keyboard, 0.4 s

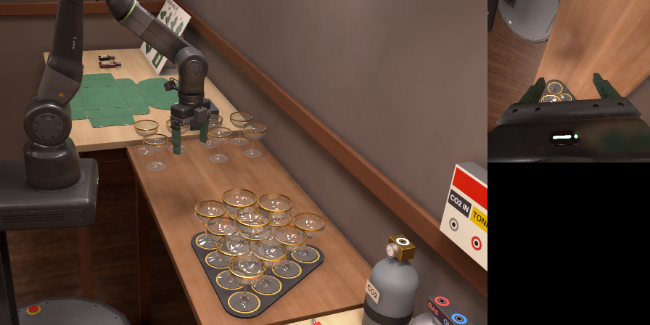R -106 694 1462, 0 100 -1, 62 0 79, 96. Base. Camera 908, 3 45 89, 100 -6 0

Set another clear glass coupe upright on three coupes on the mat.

> a44 f19 w86 e3
